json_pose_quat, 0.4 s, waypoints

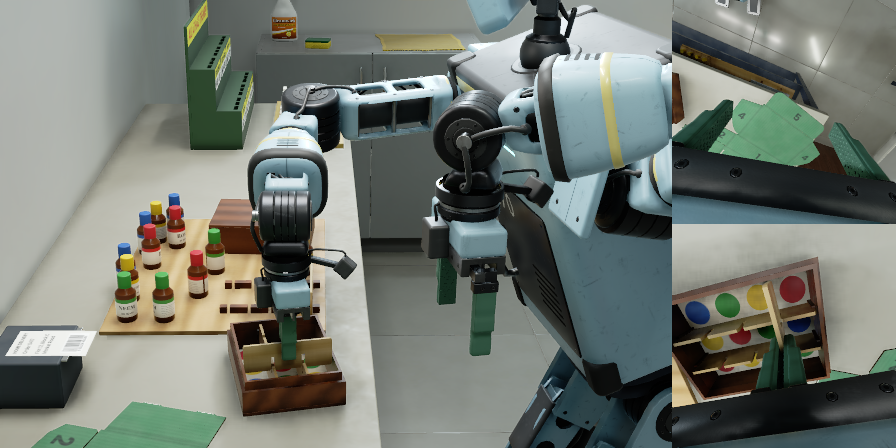R 459 55 72, 0 0 -100, -3 100 0, 3. L 313 399 284, 0 0 -100, 0 100 0, 110. Base. Camera 617 1297 761, -17 -92 -37, -98 18 0
{"right": {"position": [0.459, 0.055, 0.072], "rotation": [0.001, -0.014, 1.000, 0.001], "gripper": 0.003}, "left": {"position": [0.313, 0.399, 0.284], "rotation": [0.001, -0.001, 1.000, 0.000], "gripper": 0.110}, "base": [0.000, 0.000, 0.000]}

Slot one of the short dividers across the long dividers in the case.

{"right": {"position": [0.459, 0.055, 0.048], "rotation": [-0.001, -0.015, 1.000, 0.000], "gripper": 0.000}, "left": {"position": [0.314, 0.399, 0.283]}}
